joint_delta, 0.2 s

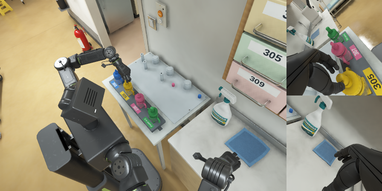R joints -63 76 91 125 87 -81 21, 376 -425 241, 0 0 -100, 100 0 0, 81, tips 13 -10 103, 18 89 104, 3 90 105, -11 90 102, -24 88 86. L joints 67 91 -62 122 122 -71 -54, 363 297 157, 0 0 -100, -17 99 0, 28, tips 13 -18 105, 20 -58 106, 6 -59 105, -8 -36 48, -18 -35 43. Torso joints 693. Base. Camera 101 -452 1009, 26 54 -80, 79 -60 -15

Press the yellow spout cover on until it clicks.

L510477515510491492542507t500503500i500496500m500496500r500502505l500501504 B500500500
